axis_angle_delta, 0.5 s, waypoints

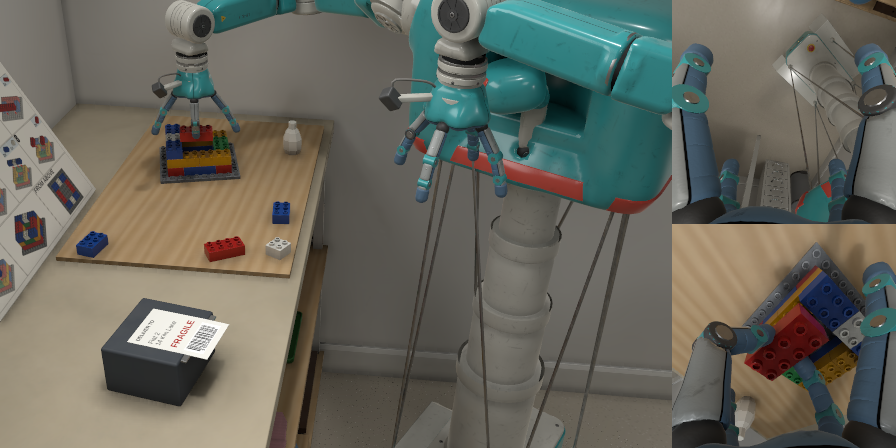R 174 -635 913, 1 0 -100, -72 -69 -1, 25, tips 0 -18 122, 78 0 121, 0 20 122, -79 0 121. L 354 -7 1090, 0 0 -100, 0 -100 0, 126, tips 0 73 123, 73 0 123, 0 -73 123, -73 0 123. Base. Camera 1184 359 1541, -72 -47 -51, -56 83 4

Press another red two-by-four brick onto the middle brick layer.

right position: -0.9 -0.4 -1.1; rotation: -0.02 0.15 0.99 1.8; gripper: 1.0; thumb: 0.0 2.6 -1.7; index: -0.1 0.0 0.0; middle: 0.0 -3.7 -2.9; ring: 0.0 0.0 0.0
left position: 0.1 0.0 0.0
base: 0.0 0.0 0.0
